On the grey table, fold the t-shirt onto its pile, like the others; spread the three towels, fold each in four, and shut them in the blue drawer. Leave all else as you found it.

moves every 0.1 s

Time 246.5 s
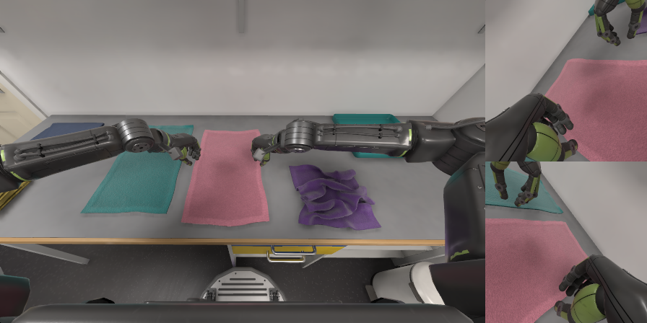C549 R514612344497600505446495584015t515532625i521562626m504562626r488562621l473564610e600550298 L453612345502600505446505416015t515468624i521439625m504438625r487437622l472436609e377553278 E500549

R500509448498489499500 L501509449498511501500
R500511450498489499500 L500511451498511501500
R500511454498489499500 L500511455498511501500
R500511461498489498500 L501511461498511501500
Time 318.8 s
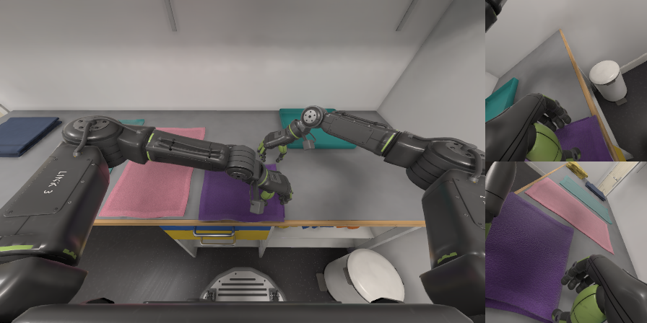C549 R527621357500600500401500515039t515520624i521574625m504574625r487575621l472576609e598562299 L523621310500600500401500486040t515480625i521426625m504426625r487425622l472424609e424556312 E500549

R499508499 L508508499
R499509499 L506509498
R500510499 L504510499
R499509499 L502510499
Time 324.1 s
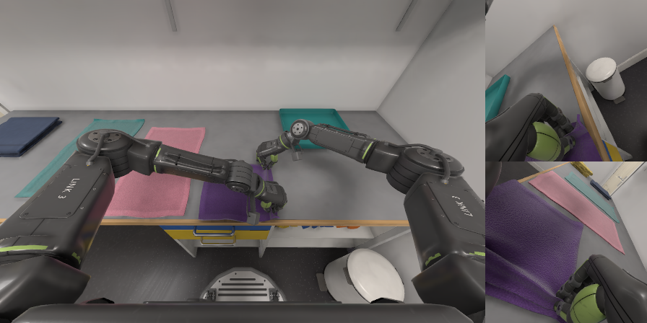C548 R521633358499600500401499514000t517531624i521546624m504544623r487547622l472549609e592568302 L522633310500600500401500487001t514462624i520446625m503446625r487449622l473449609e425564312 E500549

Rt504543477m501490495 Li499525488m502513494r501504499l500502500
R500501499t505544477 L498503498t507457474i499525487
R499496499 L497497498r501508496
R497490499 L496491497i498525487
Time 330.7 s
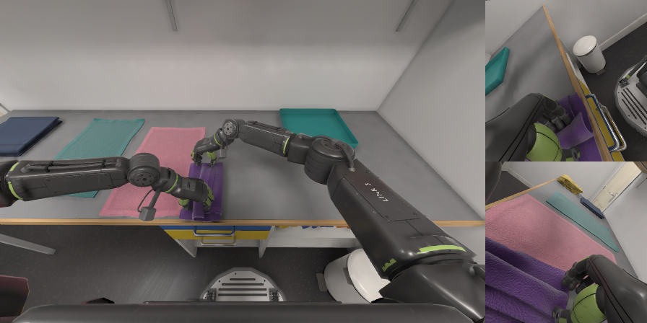C549 R459628358488599500402488514033t515524624i521572625m504572625r488572621l473574609e547570312 L460628309488599500402488486035t515479624i521429625m503428625r487427621l472425609e377554278 E500549

R497481498500500498500t501502500 L499481499500500498500m501500500
R499477499501500498500 L500477499500500498500i500499501
R501476499501500498500t500497500 L501475499500500498500e496490493
R501476499500500498500t499496500 L500476499500500498500e496489493
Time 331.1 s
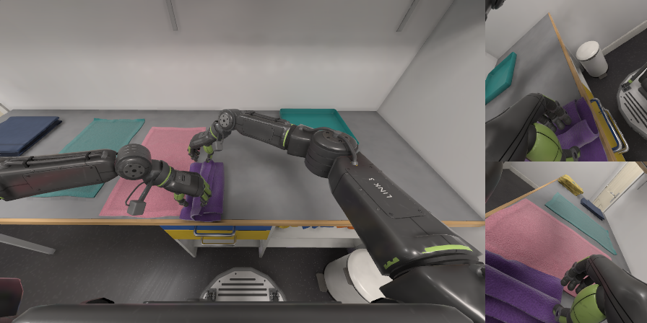C549 R459620358491600500401491514031t516526624i521572625m504572625r488572621l473574609e547565313 L459619309491600500401491486036t515479624i521428626m504429625r487427621l472425609e375551275 E500549

R501478499500500498500t499496500 L500480499500500498500
R500487498 L501488499
L501495499
R501499499
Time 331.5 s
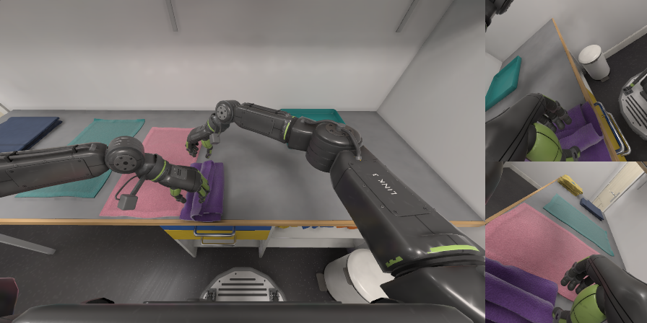C549 R458614358493600500401493514035t515522624i521572625m504572625r488572621l473574609e547561313 L459614309493600500401493486036t515479624i521428626m504428625r487427621l472425609e374549273 E500549

hold
hold
hold
R502499499 L502499498
R503499499 L503500498
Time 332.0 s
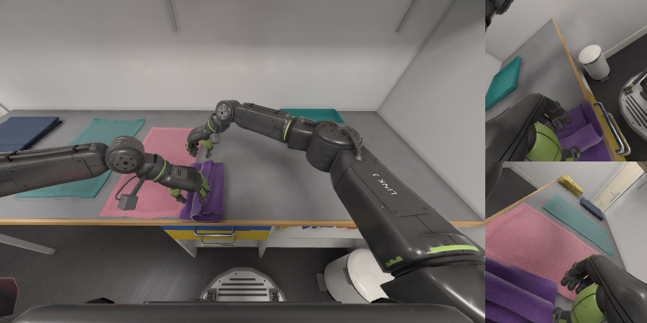C549 R459614358493600500401493514035t515522624i521572625m504572625r488572621l473574609e547561313 L459614309493600500401493486036t515479624i521428626m504428625r487427621l472425609e374549273 E500549

hold
hold
hold
R506500497t500505500i500495500m500494500r500494500l500494500 L505500500t500494500i500507500m500506500r500505500l500506500
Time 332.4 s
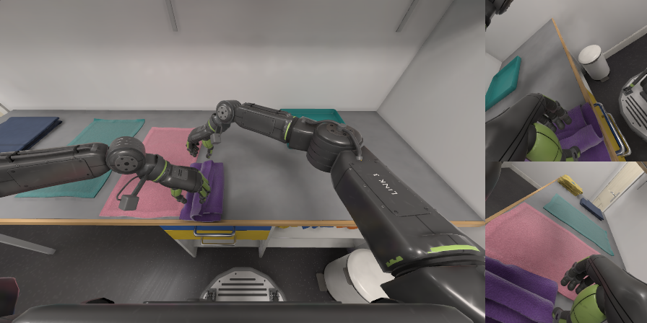C549 R459614358493600500401493514035t515522624i521572625m504572625r488572622l472574609e547561313 L460614309493600500401493486035t515478624i521428626m504429625r487427621l472426609e374549274 E500549

R512502496t500503500i500498500m500499500 L511502501t500489500m500510500r500511500l500511500
R516504496t501518496i500491498m500495498 L514504502i500507499m500505500l500507500
R516505496t500504500i500495500m500495500r500495500l500495500 L514505501500500499500t500496500i500506500m500505500r500504500l500505500
R515506496500500499500i500497501m500496501r500495500l500495500e512500500 L513506501t500498499i500504499m500501499r500502500
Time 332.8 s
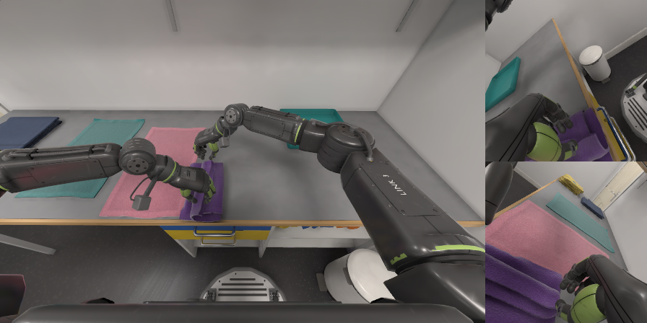C549 R465617356493600500401493514017t515533623i521564625m504566625r488565622l472567609e554562313 L465617310494600500401494486017t515469624i521437626m504437625r487437621l472435609e377549278 E500549

R513507495t499497502i500499501m500497501e510500500 L512507501t501487496i500509498m500505499
R512508496t500501501i500497500m500496500e509501500 L511508500t500494499i500504499m500502500
R510510497t501507499i500495499m500497499e507505499 L509510500t501487496i500507498m500504499
R507510498500500499500t502523492i499486496m500492498e502508499 L506511500500500499500t499507502i500497501m500499500
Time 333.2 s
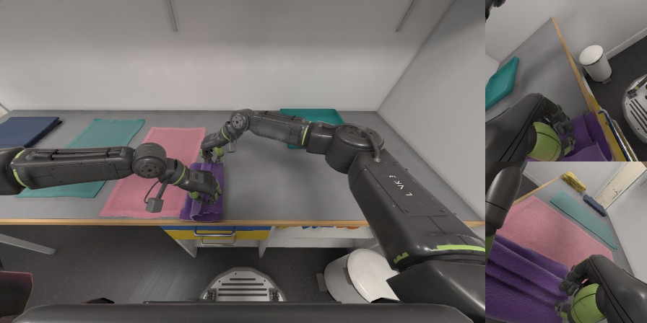C549 R470621355494600500401494514012t516534624i521561625m504562625r488562621l472564609e558563313 L469621311494600500401494486001t516458621i521444624m504441624r487438621l472436609e380551283 E500549

R505512499t500507498i500496499m500498499e499508499 L504512499i500496501
R503514499t501513495i500494498m500496499 L502514499t499509503m500498501
R502514499t499488504i501506502m500503501 L502514499
R501513499 L501513499
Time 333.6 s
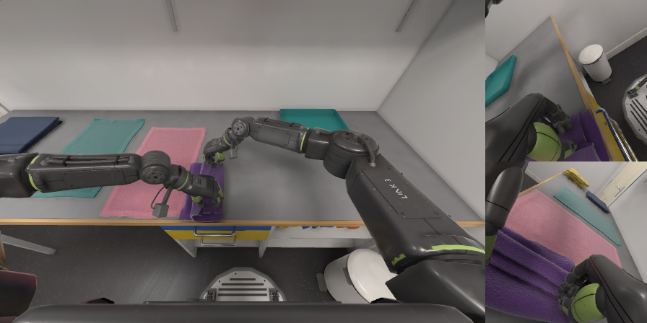C549 R471628355495600500401495514003t516540622i521558624m504559624r488562621l472564609e558567312 L470627311495600500401495486014t515467624i521439625m504439625r487438621l472436609e381554284 E500549

R501510499 L501511499
R501509499 L501509499
R501508499 L501508499
R501507499 L501507500
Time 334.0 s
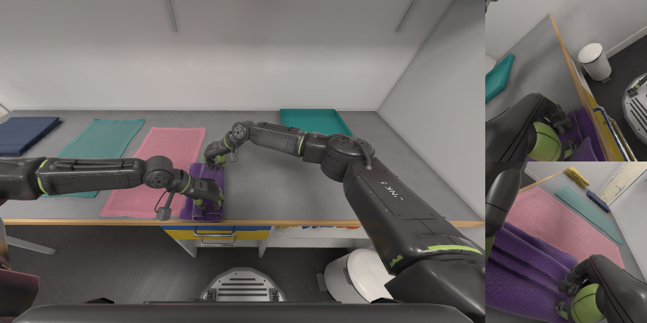C548 R471631356494600500401494514012t515533624i521560625m504561624r488562621l472564609e558569312 L470631311495600500401495486013t515467624i521440625m504439625r487438621l472436609e382556285 E500549

R501508499m500501501 L501506500
R501508499 L500506499i500499501
R502508499 L500507499m499500501
R502508499i500503501 Li500498501
R502508499m499502502 Lm499499501r500500501
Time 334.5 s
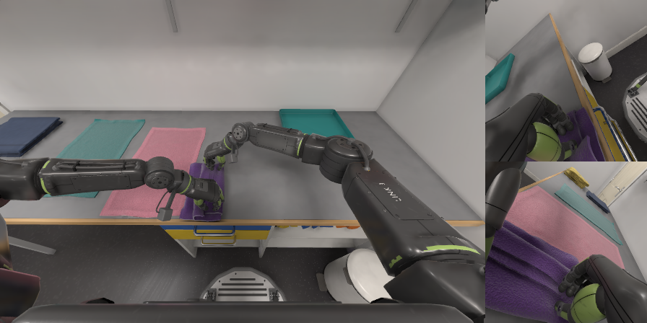C548 R470632356494600501401494514012t515532625i521559625m504560624r488562621l472564609e557570313 L470632312495600500401495486013t515468625i521441625m504440625r487439621l472436609e382557286 E500549

Ri499504501 Li500497501
Li500496501
R502507499t500494500i500511501m500510502r500506500l500505500 L499506500t501505500i500490501m500492501r500494500l501495500
R502505500t501480499i500525500m500525501r500517500l501515501 L499504500t501519499i500476500m500478500r501484500l499484500
R502503500t501463498i500540498m501536501r500525501l500524500 L499502500t501535498i500462498m501467499r501466498l498474499
R501502499t502448495i499554493m501548499r500534500l499530495 Lt502553496i500446494m501455498r502452495l498472496
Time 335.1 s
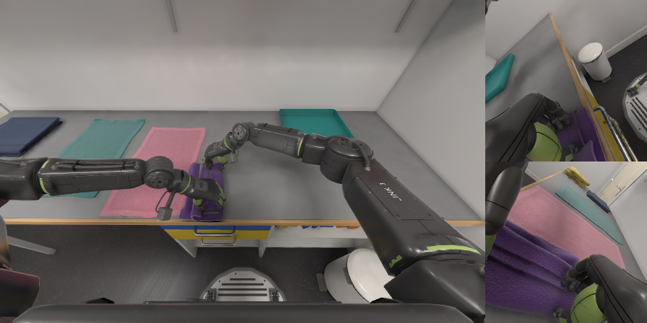C548 R471632356494600501401494514046t515516624i521577625m504576625r488577622l473579610e557570313 L470632312495600500401495486039t515477623i521424625m504424625r488424622l471420610e382557286 E500549

Rt501461494i499550487m501550492r500524500l500522494 L500503499t502553491i500449487m502451492r502456494l500477494
Rt500487498i499533486m500541489r500515499l501513495 Lt504540488i500478494m501469494r500481498l502486494
Rt499503501i500512492m499526490r500509499l500506497 L499500497500500500500t505522490i500505503m500497501r498502502l502493496
Rt499507503i501491506m499510496l500504498 Lt503508495i500515508m499512505r498509504
